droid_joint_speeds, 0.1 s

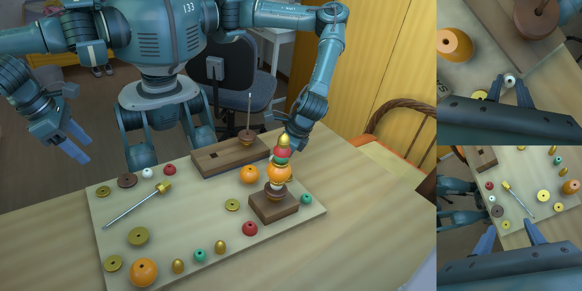R joints 122 90 -117 125 -70 76 -45, 343 -294 972, 8 41 -91, 98 -19 0, 60. L joints 94 45 -119 96 -68 66 -100, 415 198 814, -26 -22 -94, -64 77 0, 28. Torso joints 361. Base. Camera 958 -255 1404, -71 34 -62, 44 90 0

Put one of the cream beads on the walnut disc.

[0.00, 0.01, 0.00, 0.01, 0.00, 0.00, 0.00, 0.45, 0.09, 0.04, 0.03, 0.07, 0.03, 0.08, 0.04, 0.84, 0.000, 0.000, 0.000, 0.00]
